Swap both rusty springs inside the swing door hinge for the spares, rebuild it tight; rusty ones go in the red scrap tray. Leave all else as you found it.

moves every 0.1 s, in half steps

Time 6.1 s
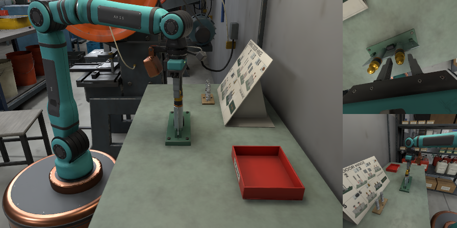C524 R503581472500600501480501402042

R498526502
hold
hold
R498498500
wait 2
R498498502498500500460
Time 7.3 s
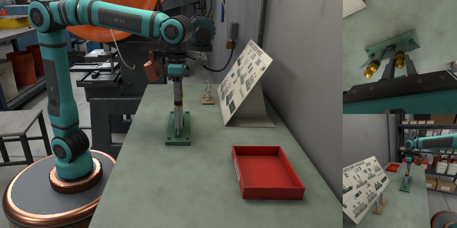C524 R503583472500600500485500401027

R498498502500388500500
R498498502500362500500
R498498502500352500500
R499498502501350498500
R499498502500348500500
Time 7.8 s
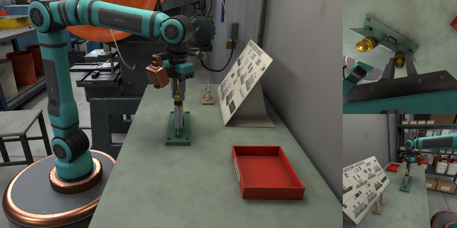C524 R503583472500600500570500429027

R499498502500348500500
R498498501500348500500
R499498503499348498500
R499498502499348498500
R498498502500348498500
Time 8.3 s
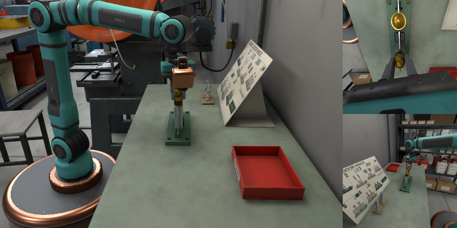C524 R503583472500600500597500524027

R497498504500348498500
R497498503501348498500
R498498503500348500500
R497498503500348500500
R497498502500350500500
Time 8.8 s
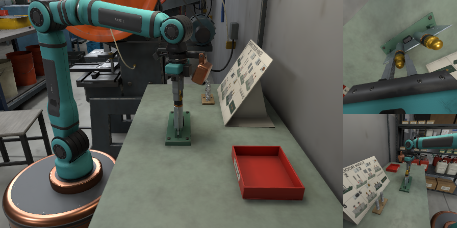C524 R504583472500600500538500592027

R496498502500350500500
R496498503500348500500
R496498502500348500500
R498498502500348500500
R497498501500348500500
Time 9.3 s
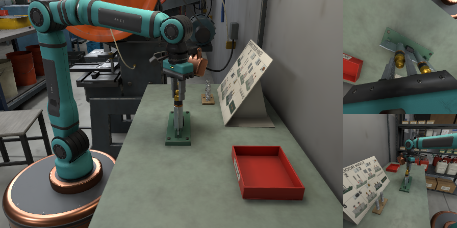C524 R504583472500600500432500573027

R497498500500348500500
R498498501500348500500
R498498501500350500500
R498498501500350500500
R498498500500348500500
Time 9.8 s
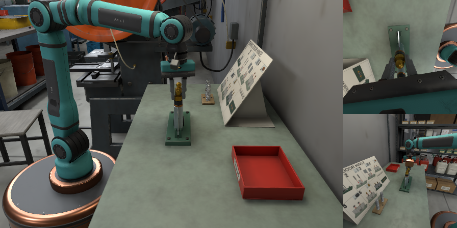C524 R503583472500600500402500479027

R498496502500348500500
R497498501500372500500
R497498501500418500500
R499498502500460500500
hold
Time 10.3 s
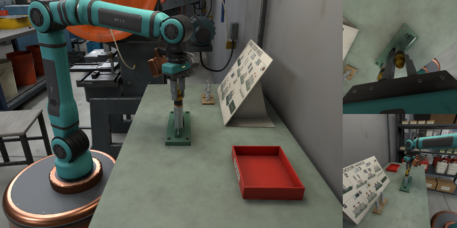C524 R503583472500600500436500423027

hold
hold
R498498501500500500510
R498498501500500500509
hold
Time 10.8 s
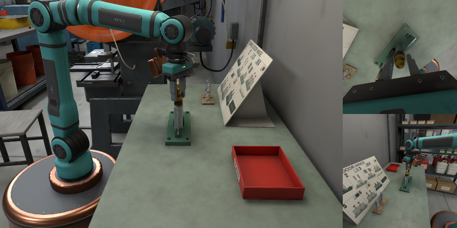C524 R503583472500600500437500423036

hold
R498496501500508500500
R498496501500546500500
R498496501500590500500
R497498503500628500500
R497498503500644500500
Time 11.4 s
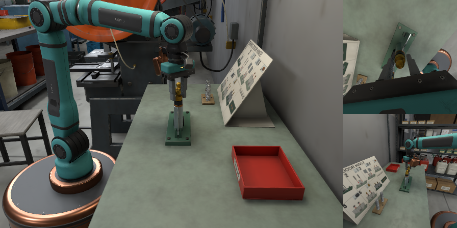C524 R503583472500600500413500451036

R497498501500650500500
R497498501500650500500
R498498500500652500500
R498498502500652500500
R498496501500652500500
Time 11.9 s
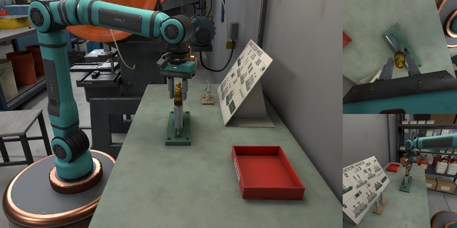C524 R503583472500600500413499549036

R498496501500652500500
R498496501499652498500
R498498503498652499500
R498498504498650499500
R498498502500650500500
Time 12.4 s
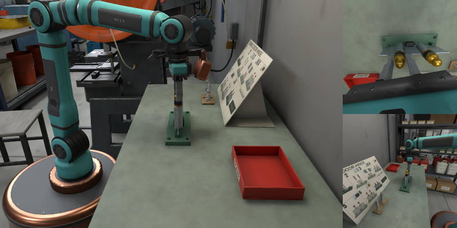C524 R503583472500600500488500599036

R498498502500650500500
R498498500500652500500
R498498501500652500500
R498496501500652500500
R499496501500652500500
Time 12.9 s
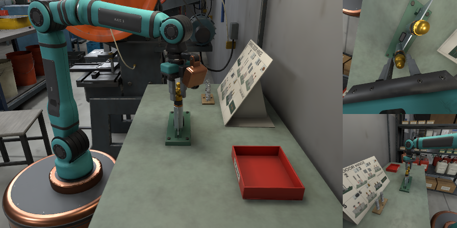C524 R503583472500600500585500553036

R499496502500652500500
R499498502500652500500
R498498502500652500500
R498498502500650500500
R497498503501650502500
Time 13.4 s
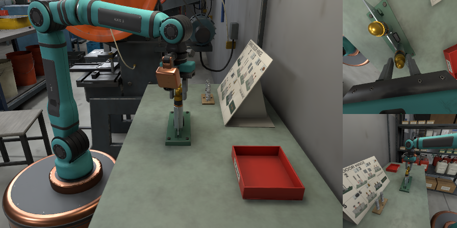C524 R503583472501600500589500454036

R498498501501650502500
R498498501501652502500
R499498502500652500500
R499496502500644500500
R498496501500606500500
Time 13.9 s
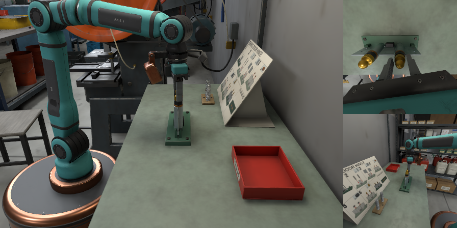C524 R503583472500600500506500400036

hold
R498498502500524500500
R498498502500506500464
hold
hold
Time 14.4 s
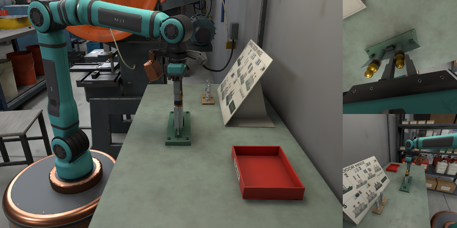C524 R503583472500600500480500402027

hold
R498498502500492500500
R498498502500454500500
R498498502500410500500
R498498502500372500500
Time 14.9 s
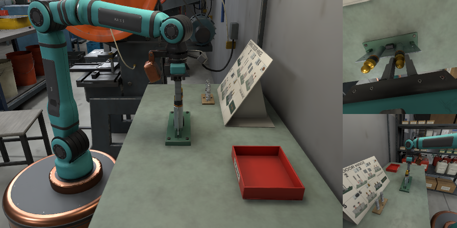C524 R503583472500600500507500400027

R498498502500356500500
R498498502500350500500
R497498501500350500500
R499498502500348500500
R499498501500348500500
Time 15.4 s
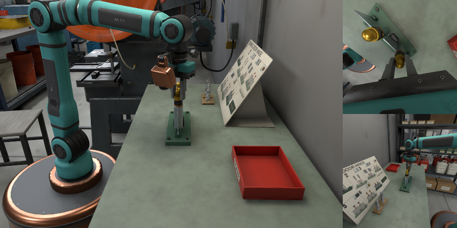C524 R503583472500600500589500454027

R498498501500348500500
R499498503500348500500
R498498502500350500500
R498498502500348500500
R498498501500348500500
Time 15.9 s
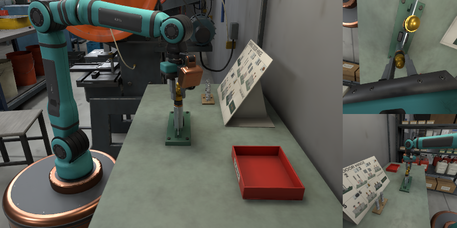C524 R503583472500600500585500553027

R497498501500348500500
R498498503500348500500
R497498503500350500500
R496498502500348500500
R499498502500348500500
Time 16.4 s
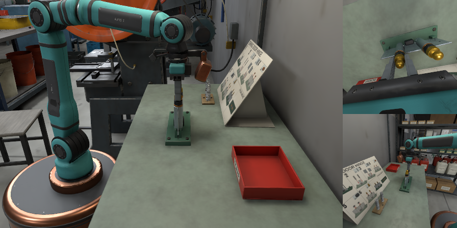C524 R503583472500600500498500600027

R498498502500348500500
R498498502500348500500
R497498501500350500500
R497498501500348500500
R499498501500348500500
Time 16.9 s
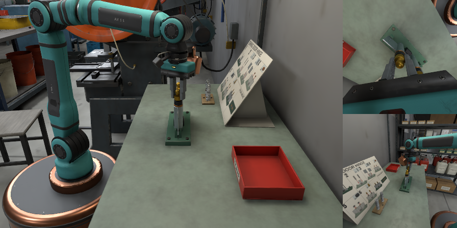C524 R503583472500600500413500549027

R498498501500348500500
R498498501500348500500
R498498502500350500500
R498498502500348500500
R498498502500356500500
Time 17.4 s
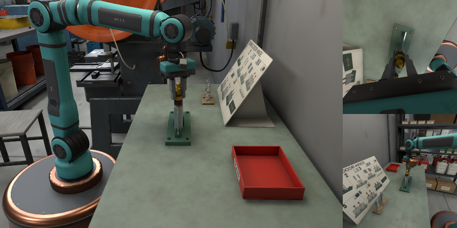C524 R503583472500600500413500450027

R497498501500394500500
R499498502500440500500
hold
hold
hold
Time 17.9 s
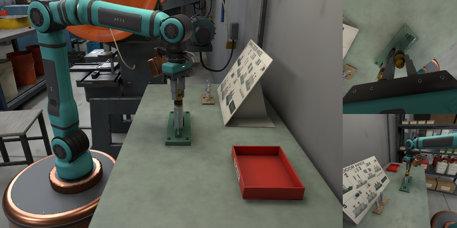C524 R503583472500600500436500423027

hold
R498498501500500500510
hold
hold
hold
R497496503500524500500
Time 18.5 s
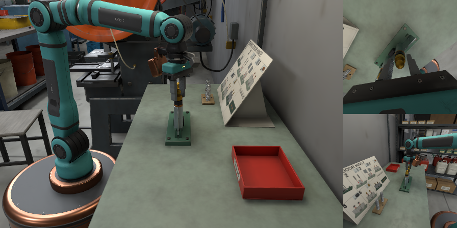C524 R503583472500600500437500423037

R497496503500568500500
R497496503500610500500
R499498501500638500500
R499498502500648500500
R497498501500652500500
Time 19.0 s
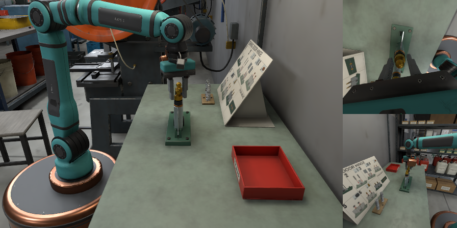C524 R503583472500600500402500479037

R498498502500652500500
R498498502500652498500
R498498500500652498500
R498498501499650498500
R498496501500650500500
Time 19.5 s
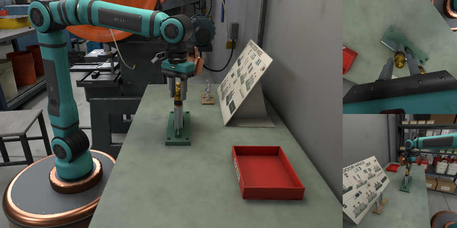C524 R503583472500600500425500566037

R499496501500650500500
R499496502500652500500
R497498501500652500500
R498498502500652500500
R498498502500652500500
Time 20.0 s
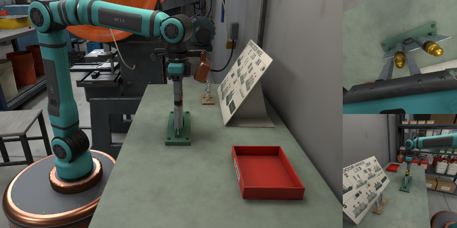C524 R503583472500600500528500596037

R499498502500652500500
R498498501500652500500
R497498503500652500500
R499496502500650500500
R499496502499650502500
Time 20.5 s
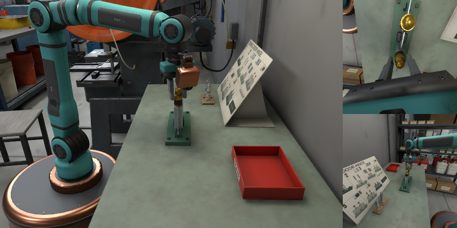C524 R503583472500600501597500524037

R498496501500650502500
R498498502500652502500
R498498502500652500500
R498498501500652500500
R498498501500652500500
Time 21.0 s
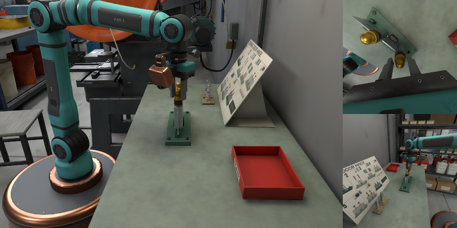C524 R503583472500600500571500429037

R499498501500652500500
R499498502500652500500
R497498501500626500500
R498496502500582500500
hold
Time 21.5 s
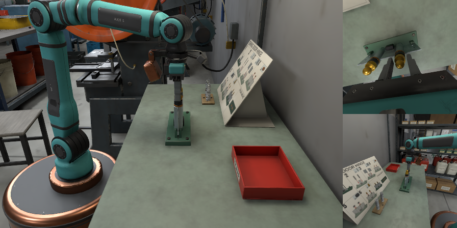C524 R503583472500600500486500401037

hold
R498498502500504500463
hold
hold
hold
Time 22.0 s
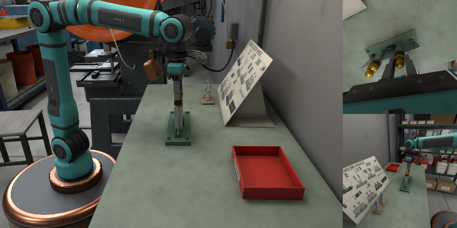C524 R503583472500600500480500402027

R498498502500474500500
R498498502500430500500
R498498502500388500500
R498498502500362500500
R498498502500354500500
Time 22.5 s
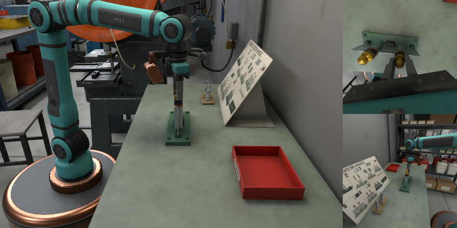C524 R503583472500600500536500407026

R498498501500350500500
R499498502500348500500
R499498502500348500500
R498498501500348500500
R498498501500348500500
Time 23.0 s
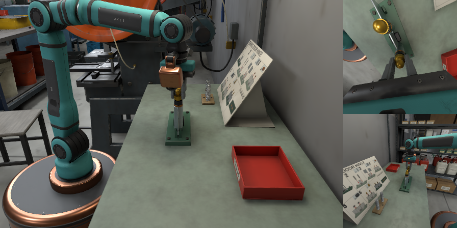C524 R503583472500600500599500483026

R499498502500348500500
R498498502500348500500
R498498502500350500500
R497498501500350500500
R498498503500348500500
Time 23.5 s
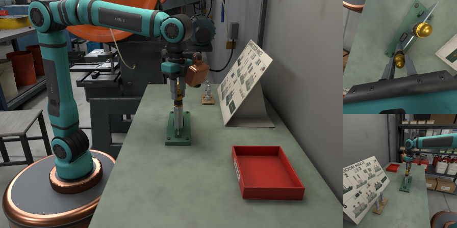C524 R503583472500600500565500576026

R497498503499348499500
R497498502499348498500
R496498502499348498500
R498498502500348500500
R498498502500348500500
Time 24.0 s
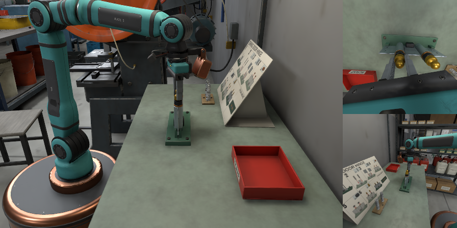C524 R503583472500600500467500595026

R498498501500348500500
R497498501500348500500
R499498502500348500500
R498498501500350500500
R498498501500350500500
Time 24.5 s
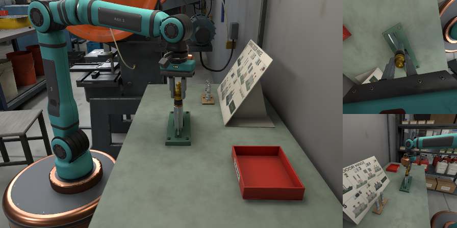C524 R503582472500600500402500520026

R498498501500348500500
R498498502500348500500
R498498502500348500500
R497498501500374500500
R497498501500418500500
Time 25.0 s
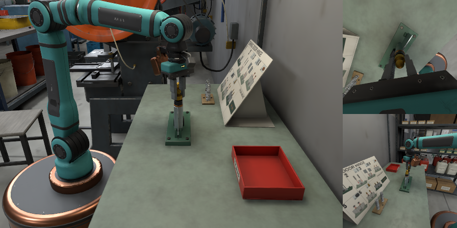C524 R503582472500600500429500430026

R499498502500460500500
hold
hold
hold
R498498501500500500510
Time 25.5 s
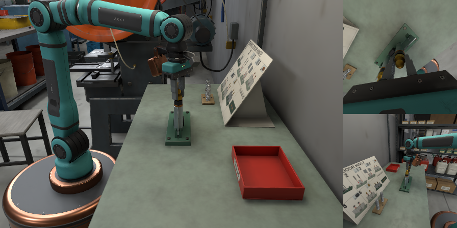C524 R503582472500600500437500423026

hold
hold
hold
R497498503499508498500
R497498503499546498500
R497498503500590500500
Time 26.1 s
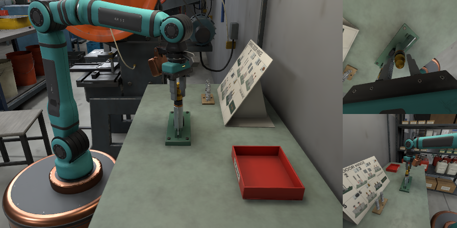C524 R503583472500600500433500426036

R499496501500626500500
R499496502500644500500
R499496502500650500500
R497498501501652498500
R498498502500652498500
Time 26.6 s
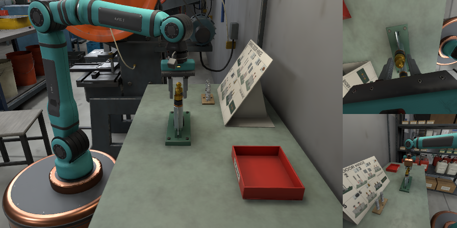C524 R503582472500600500400500510036

R498498500500652500500
R498498501500652500500
R498498501500652500500
R498498501500650500500
R498496503500650500500
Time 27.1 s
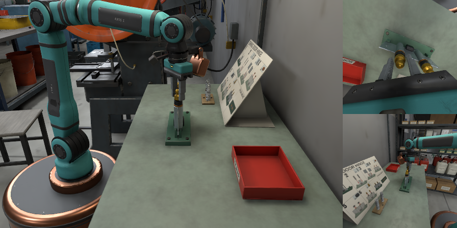C524 R503583472500600500449500586036

R497496501500650500500
R498498501500652500500
R498498502500652500500
R498498502500652500500
R499498503498652501500
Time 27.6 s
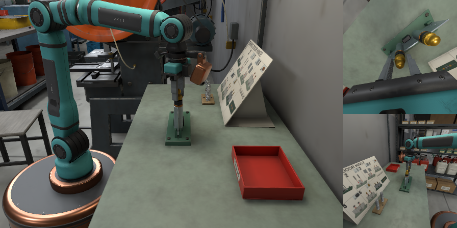C524 R503583472500600501556499583036

R498498501498652501500
R499498501499652501500
R499496502500652500500
R497496501500650500500
R498496502500650500500
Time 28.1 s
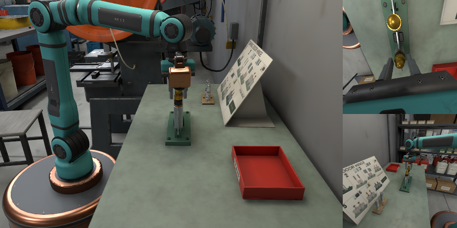C524 R503582472500600501600500493036

R498498502500650500500
R499498502500652500500
R498498501500652500500
R498498501500652500500
R499498502500652500500
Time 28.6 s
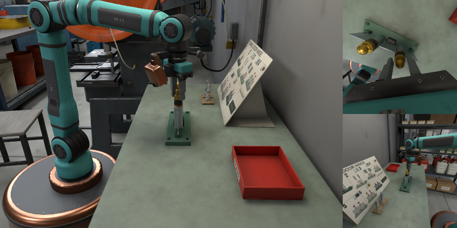C524 R503583472500600500545500411036

R499498502500644500500
R498496501500606500500
hold
hold
R498498502500506500464
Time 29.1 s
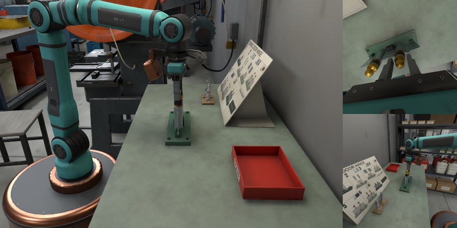C524 R503582472500600500481500402036

hold
hold
hold
R498498502500492500500
R498498502500454500500
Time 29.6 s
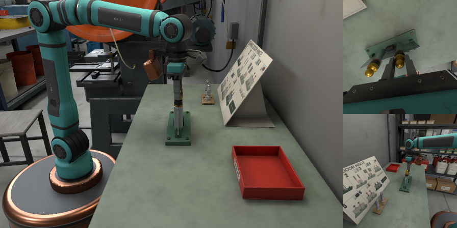C524 R503582472500600500482500402026

R498498502500410500500
R498498502500374500500
R498498502500356500500
R498498502500350500500
R499498502500348500500
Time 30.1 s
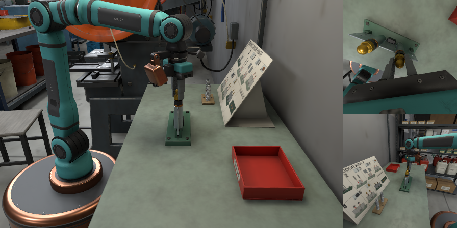C524 R503582472500600500554500416026

R499498502500348500500
R499498501500348500500
R499498503500348500500
R499498503500348500500
R498498502500348500500
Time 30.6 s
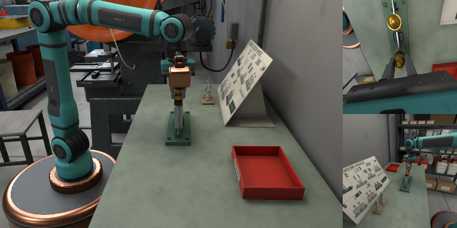C524 R503582472500600500599500514026

R498498502498348500500
R497498503498350500500
R496498503498350499500
R498498503500348500500
R497498503500348500500
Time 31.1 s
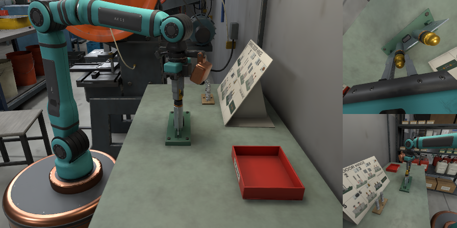C524 R504582472500600500538500592026

R496498502500348500500
R497498503500348500500
R496498502500348500500
R498498502500348500500
R497498501500348500500
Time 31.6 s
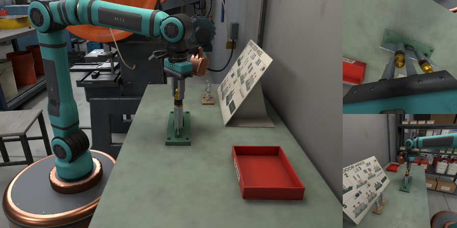C524 R504582472500600500440500580026

R497498501500348500500
R499498501500350500500
R498498501500350500500
R498498501500350500500
R498498500500348500500
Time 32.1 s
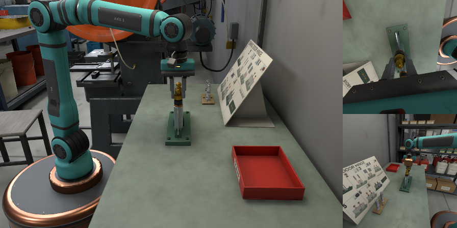C524 R503582472500600500401500490026

R498498502500348500500
R498498502500356500500
R497498501500394500500
R499498502500438500500
hold
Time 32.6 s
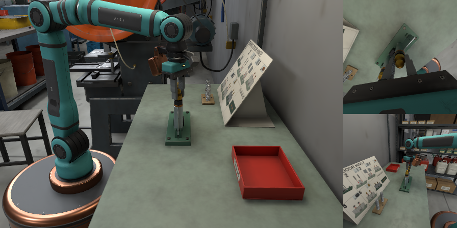C524 R503582472500600500436500424026

R498498501
hold
hold
R498498501500500500510
hold
hold
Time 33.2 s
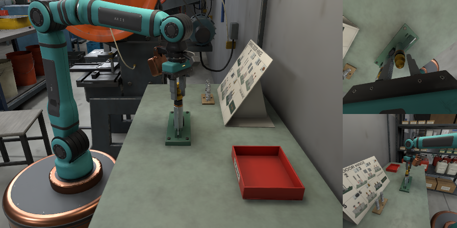C524 R503582472500600500437500422036

hold
R497498503500526500500
R498498501500568500500
R498498501500610500500
R499496501500636500500
